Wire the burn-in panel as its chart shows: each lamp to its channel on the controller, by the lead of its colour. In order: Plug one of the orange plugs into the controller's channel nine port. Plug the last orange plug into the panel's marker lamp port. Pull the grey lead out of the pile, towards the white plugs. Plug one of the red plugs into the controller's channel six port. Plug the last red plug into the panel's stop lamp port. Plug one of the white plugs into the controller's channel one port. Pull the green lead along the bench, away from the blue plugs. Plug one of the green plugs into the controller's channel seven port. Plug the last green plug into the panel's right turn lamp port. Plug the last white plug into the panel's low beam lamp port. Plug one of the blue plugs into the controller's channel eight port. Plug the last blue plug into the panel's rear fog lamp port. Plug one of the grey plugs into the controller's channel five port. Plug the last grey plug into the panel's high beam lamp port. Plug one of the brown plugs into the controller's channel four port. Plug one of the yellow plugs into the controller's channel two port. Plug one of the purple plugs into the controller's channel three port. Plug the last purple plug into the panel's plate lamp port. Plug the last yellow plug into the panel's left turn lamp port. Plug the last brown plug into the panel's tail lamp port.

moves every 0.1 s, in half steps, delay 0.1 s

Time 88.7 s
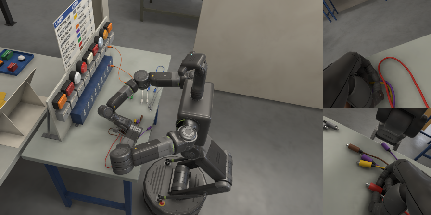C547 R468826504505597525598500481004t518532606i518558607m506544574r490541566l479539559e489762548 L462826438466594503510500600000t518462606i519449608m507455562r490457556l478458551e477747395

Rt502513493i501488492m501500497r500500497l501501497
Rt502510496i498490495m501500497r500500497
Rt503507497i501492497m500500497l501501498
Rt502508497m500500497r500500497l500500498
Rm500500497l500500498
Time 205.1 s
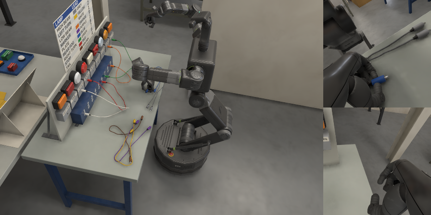C547 R490755695474594477436501577012t517528606i517566608m506544574r490540566l479539559e580735731 L497826588492597475405500532001t518465605i519443606m506456570r490460562l479461556e486745545

Lt502482490i504518489m500500497l500500498
Lm500500497r500499497l500499498
L500494497m500500497l500499498
L499482498m500500497
L494462502501504502500t502484491i503516490m500499498r500499498l500499499
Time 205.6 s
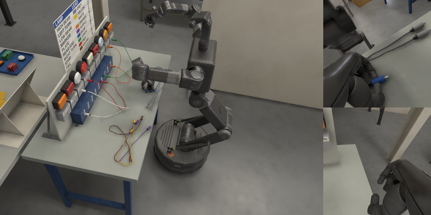C547 R490755695474594477436501577012t517528606i517566608m506544574r490540566l479539559e580735731 L497826588492597475405500532000t518465605i519443607m506456565r490459558l479460552e486744545

L488442507500512503500t502488494i503512493m500499498l500499499
L474430518498524507500t501492496i501508496m500499498l500499499
L455428531498538510500t501493496r500499499l500499499
L439434542499548511500r500498499
L429444549500554513500t501491496i502510495m500500501
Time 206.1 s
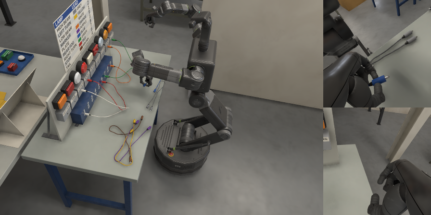C547 R490755695474594477436500577012t517528606i517566608m506544574r490540566l479539559e580735731 L491812592484596477412497547002t518465606i518443608m506455562r490458556l478458551e488736549

L423454551500556516500t501489494i502511493e518468567
L423462551503558516500t501487493i503513492
L422466550504558515500t501485492i503515491e511492542
L422474550504558515500t502483491i504516490e502516524
L418480551507558515500t503481489i504518488e497534515
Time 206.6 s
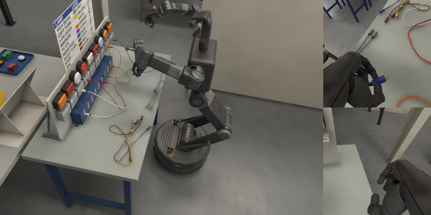C547 R491755695474594477436500577012t517528606i517566608m506544574r490540566l479539559e580735731 L471801606465593491445487583002t518465606i519443607m506455562r490457555l478458550e492730563

L416488552510558515500e493544503
L420512544510556512500e492544496
L430548531510554512500e492540486
L438572519512552511500e489538480
L442572511510544510500e491536476
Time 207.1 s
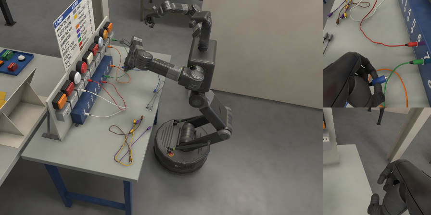C547 R490755695474594477436501577012t517528606i517566608m506544574r490540566l479539559e579735731 L450802619457589517492478597001t518465605i519443607m506455563r490457555l478458550e490740564

L448560506508532507500e493538485
L460544504e498532501
L476526502503506500500
hold
L500500497t502483490i503516490
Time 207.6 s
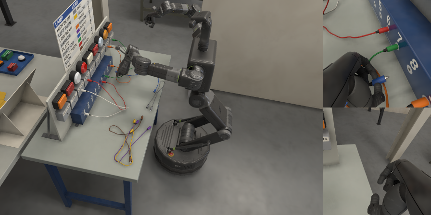C547 R490755695474594477436501577012t517528606i517566608m506544574r490540566l479539559e580735731 L439815622460586531515473595001t518465606i519443607m506455563r490457555l478458550e489747562

Lt501488493i502512493m500500499
Lt501492496i501508496
hold
Lt502492496
L502498499m500500501
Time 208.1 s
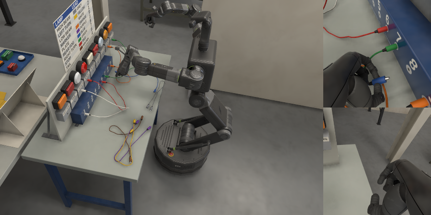C547 R490755695474594477436500577012t517528606i517566608m506544574r490540566l479539559e580735731 L438816622460586532516473595002t517465606i519443608m506455562r490457555l478458550e489747562

hold
hold
L480498501499500493500
L458500505498498488500
L451500506498498488500e513534541
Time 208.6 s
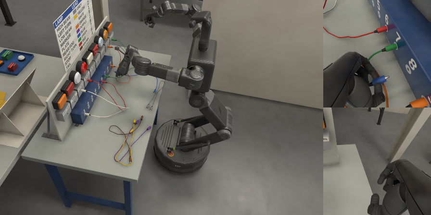C547 R490755695474594477436500577012t517528606i517566608m506544574r490540566l479539559e580735731 L437816623461587531515473595002t518466606i518443608m506455563r490457555l478458550e489748563

L460500504499500493500t501489495i503512494e510538538
L473500501t501486493i503514492e510528525
L483498498t501485492i500515491e505516519
L489498499i497513492e504512515
L492498499t502490495i500510495m500500499e504510512
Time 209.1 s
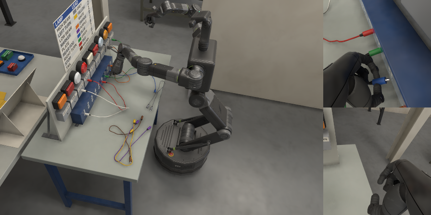C547 R490755695474594477436500577012t517528606i517566608m506544574r490540566l479539559e580735731 L428816624467589530513473595002t516466606i520444608m506455563r490457555l478458550e492755571

Lt502491496i501509495
L496496498t503490495i502511494
Lt503488493i503513492m500500501
Lt503486492i502515490
Lt503484491i503516489
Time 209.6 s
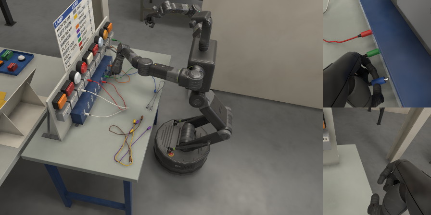C547 R491755695474594477436500577012t517528606i517566608m506544574r490540566l479539559e580735731 L427816624466589530513473595002t516465606i519443608m506455562r490457555l478458550e492756572

Lt504482490i504518488
L503496497t504480489i503519487
L515496496
L517496496e494506487
L512496496t504484492i503516490m500500499
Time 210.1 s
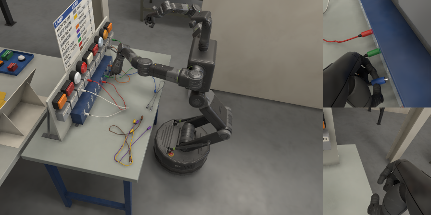C547 R490755695474594477436501577012t517528606i517566608m506544574r490540566l479539559e580735731 L428816624466589530513473595001t515465606i519443608m506455563r490457555l478458550e492756570

Lt503489494i502512493
Lt502492496i501510495
Lt502491496
Li502510494
hold
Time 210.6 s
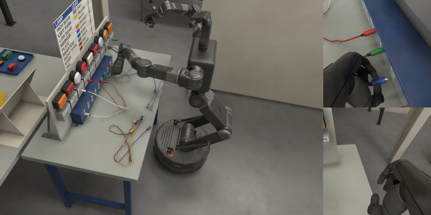C547 R490755695474594477436501577012t517528606i517566608m506544574r490540566l479539559e580735731 L429816624466589530513473595002t516466606i518443608m506455562r490457555l478458550e491757569

hold
L503498497500498500500
L502498496499496498500
L498496494500494497500
L493496495
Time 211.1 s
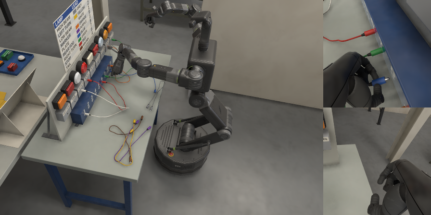C547 R490755695474594477436501577012t517528606i517566608m506544574r490540566l479539559e580735731 L429816624466589530512473596002t516466606i518443608m506455562r490457555l478458550e491757570

L490496498500498500500
L490498500
L490498500t500491495m500500501
Lt500490494i502511493
Lt501488494i503513492
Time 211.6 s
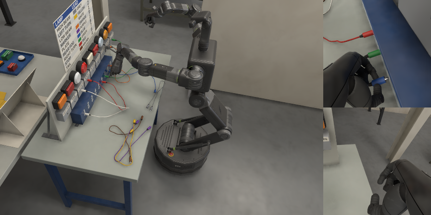C547 R490755695474594477436500577012t517528606i517566608m506544574r490540566l479539559e580735731 L427816624466590529510473596002t516466606i518443608m506455562r490457555l478458550e493757573

Lt502486492i503515490
Lt503484492i504517489
Lt503482490i504518487
Lt504478486i505522483r499500501
L500492500t504477485i505523482
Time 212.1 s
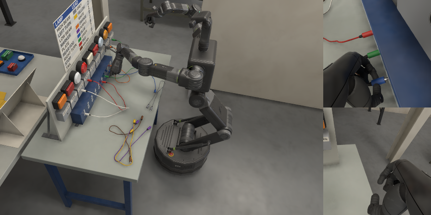C547 R490755695474594477436500577012t517528606i517566608m506544574r490540566l479539559e580735731 L426816624466590529509473596001t515465606i519443608m506455563r490457555l478458550e493757573

L499490498
L497490500
L493490501
L490492503501502502500
L487492503
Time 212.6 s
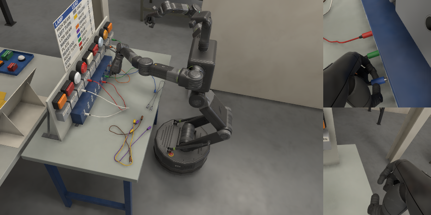C547 R490755695474594477436500577012t517528606i517566608m506544574r490540566l479539559e580735731 L426816624467590529509473596000t514464606i519443608m506455563r489457556l478458550e493757574

L487492503500504503500
L484492503500504503500
L483494504500506503500
L483494504t508478485i505523483
hold
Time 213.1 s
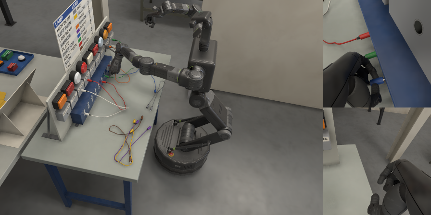C547 R491754695473594477436500577012t517528606i517566608m506544574r490540566l479539559e580735731 L425816624467590529511473596000t512463605i519443608m506455563r489457556l478458550e494757576

hold
L491496502501502502500
hold
hold
L494496499t505483490i504519488
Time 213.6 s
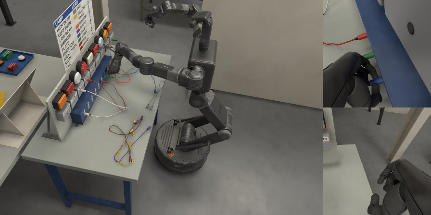C547 R491755695473594477436500577012t517528606i517566608m506544574r490540566l479539559e580735731 L424815624466589530513473595000t513464605i518442608m506455563r489457556l478458550e494757576

L497496500t502494497i501507497
Lt500501500i500501500
L497496500t500501500i500499500
L499496498t500502500i500499500
L503494497t500503500i500499499
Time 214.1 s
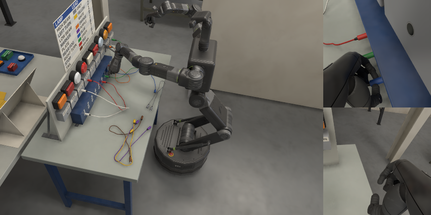C547 R491755695474594477436500577012t517528606i517566608m506544574r490540566l479539559e580735731 L424815625466589530513473595003t513465605i518440609m506455563r489457556l478458550e493757575

L515482496t501506501i500495499m500501502r500501501l500501501
L528470493t502506501i499493499m500501505r500500503l501503503
L548456490500496500500t503503500i499495499m500500506r500501504l501501504
L566452486497490500500t503501500i500499500m500500506l500500505
L563452480494480502500m500500505r501503504l501501505
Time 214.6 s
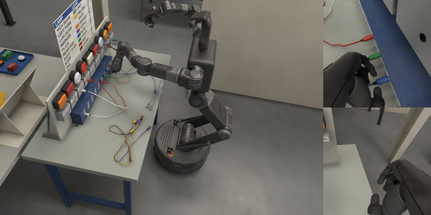C547 R490755695474594477436501577012t517528606i517566608m506544574r490540566l479539559e580735731 L428810624466589530512473595012t515472606i517433608m506456567r490458559l478460553e491753569

L556458473491468502500m500501505r501502504l500500503
L567466469490458500500t501500500r500501505l500500502
L590474469490454500500r500500502l500500502e500478497
L604478470488452502500r500500502e503464500
L608476472487450500500e506456511
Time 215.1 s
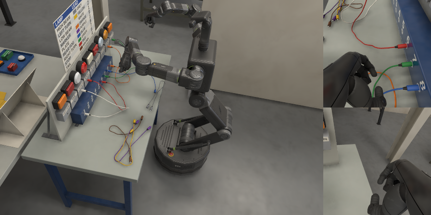C547 R490755695474594477436501577012t517528606i517566608m506544574r490540566l479539559e580735731 L446801617458590513485479597012t517472606i518434608m506457574r490460565l478460559e489748564

L611478475488448497500e511446520
L611476478488448497500e515440522
L612474480489446499500e514448517
L611476478490446498500e508464507
Re500502500 L609478476492446493500e503478497
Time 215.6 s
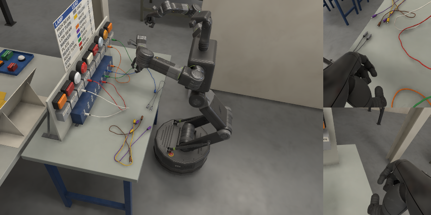C547 R490755695474594477436501577012t517528606i517566608m506544574r490540566l479539559e580735731 L474795610458589485445488583012t517472606i518434608m506457574r490460566l478461559e492734566

L609478476492446493500
L609492476492446493500e502482486
L605510477495448494500e502480486
L592542480497448493500
L571570486497452493500
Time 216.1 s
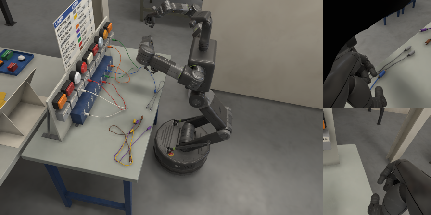C547 R490755695474594477436501577012t517528606i517566608m506544574r490540566l479539559e580735731 L502793603473589463414495550012t517472606i518434608m506457574r490460566l478461559e492728563

L544588491498458494500e482566484
L522590495499464496500e484570487
L506574498500476497500
L502550499500488497500
L502524499502496499500
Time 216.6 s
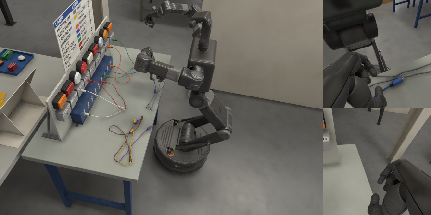C547 R490755695474594477436501577012t517528606i517566608m506544574r490540566l479539559e579735731 L512812600491589455402499519012t517472606i518434608m506457574r490460566l478461559e489742560

L502508499
hold
hold
hold
L499504480500494500500
L497512461500490500500
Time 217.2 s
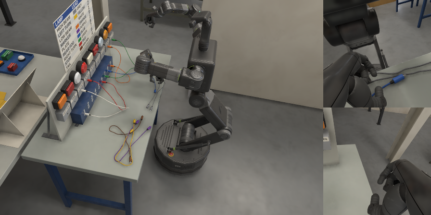C547 R490755695474594477436501577012t517528606i517566608m506544574r490540566l479539559e580735731 L512816601492589455402500517012t517472606i518434608m506457574r490460566l478461559e489744560

L493522444502486499500
L494528438502484499500
L497530454500488500500
L497526477
L494516492500498500500
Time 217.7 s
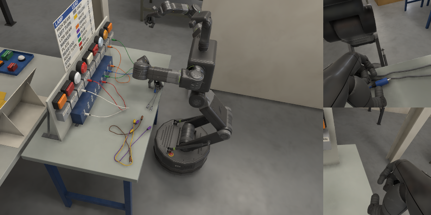C547 R490755695474594477436500577012t517528606i517566608m506544574r490540566l479539559e579735731 L511822589497589455400500506012t517472606i518434608m506457574r490460566l478461559e487746548

L489504499
L483500498
L483500498
L483506498
L484510500
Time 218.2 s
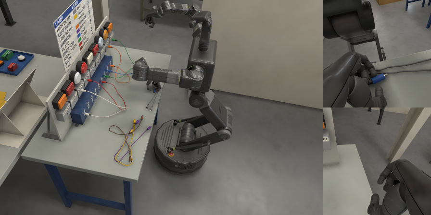C547 R490755695474594477436501577012t517528606i517566608m506544574r490540566l479539559e580735731 L508824588498589455400501505012t517472606i518434608m506457574r490460566l478461559e487748547

L490508498
hold
L500500497t500500501
hold
hold
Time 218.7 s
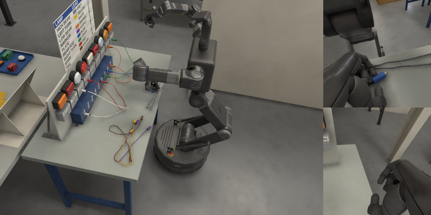C547 R490755695474594477436501577012t517528606i517566608m506544574r490540566l479539559e580735731 L505826588498589455400500506011t517472606i518434608m506457574r490460566l478461559e487749548

Lt500501501
Li499501500
L502500496500494500500t500496500i500505500
L504500492500478500500
L505500491500472500500t500496500i501505500
L505500493500482500500i501505500
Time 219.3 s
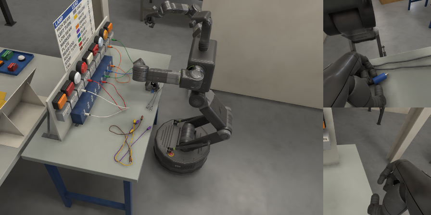C547 R491755695474594477436501577012t517528606i517566608m506544574r490540566l479539559e580735731 L506826588500589455400500500007t517469606i518437608m506457574r490460566l478461559e486749546

Li501505500
Lt500498500i500505500
Lt501495497i501507496m500500499r500500499l501500499
Lt502486492i503514491m500500497r500500497l501500498
Lt502479488i504520486l501500497
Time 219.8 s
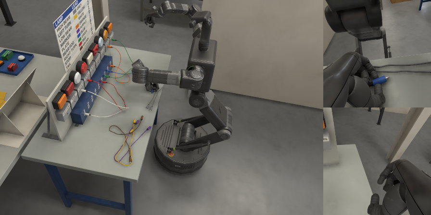C547 R491755695474594477436500577012t517528606i517566608m506544574r490540566l479539559e580735731 L506826588504589455400500492003t518467606i518442608m506457574r490460566l479461559e486749544

Lt502481489i504519488m500500497r500500497
L500500497m500500497r500500497l500500498
Lt503481489m500500497r500500497l500500498
Li504519487m500500497r500500497l500500498
hold
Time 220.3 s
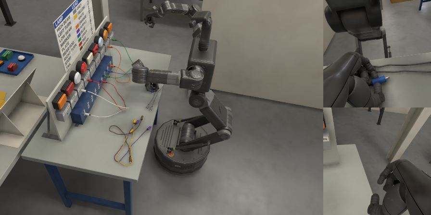C547 R490755695474594477436501577012t517528606i517566608m506544574r490540566l479539559e580735731 L506826588504589455400501492000t518465606i519443608m507456569r491460561l479460555e486749544

Lt502480488i504520487m500500497r500499497l500499498
hold
Lm500500497l500499498
Lm500499498r499499499l500499498
L500494497
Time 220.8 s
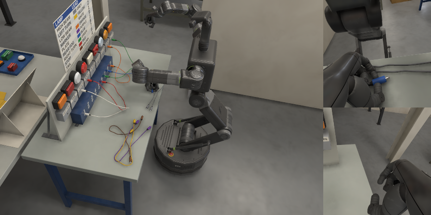C547 R490755695474594477436500577012t517528606i517566608m506544574r490540566l479539559e580735731 L506826588504589455400501492000t517465606i519443608m507456564r491459557l479459552e486749544

L500482497
L500464497500504503500t503481489i504519488m500499499r500499499
L499440498501510504500t502485492i503515491m500499498l500499499
L493418501501522507500t501490495i502511494r500499498
L481404502500538513500t501491495r500499499
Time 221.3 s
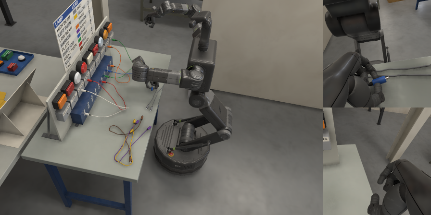C547 R490755695474594477436501577012t517528606i517566608m506544574r490540566l479539559e580735731 L506817587500589455400498497001t517465606i518443608m507455562r490458556l478458551e487744543

L465402505501548517500t502488494i503512493
L448408506502554519500t502486492i503514491m500500501
L434418504504556517500t502484491i502516490
L424430507507558518500t503482489i500517488
L418440507509558518500t504480488i503519488
